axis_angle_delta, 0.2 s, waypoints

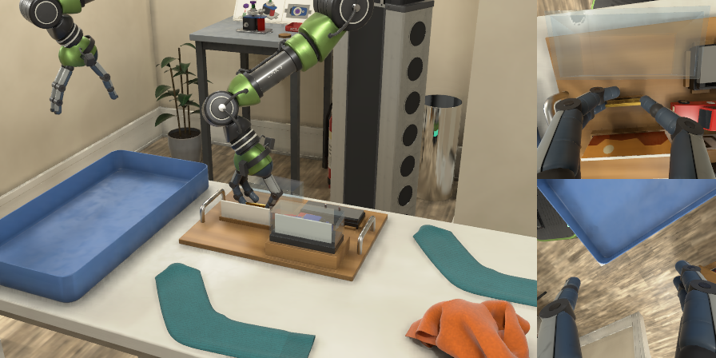R 626 -266 221, 0 0 -100, 100 0 0, 126, tips 0 -75 146, 12 74 147, -12 74 147. L 429 145 37, -18 -10 -98, -28 96 -5, 35, tips 0 27 144, 12 -17 144, -12 -34 147. Base. Camera 1231 1172 705, -57 -70 -42, -77 64 -2

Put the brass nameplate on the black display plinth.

right position: 0.0 0.0 0.0
left position: 0.0 0.0 0.1; gripper: 2.4; thumb: 0.0 -0.2 0.0; index: 0.0 -0.7 0.2; middle: 0.0 1.0 -0.1
base: 0.0 0.0 0.0
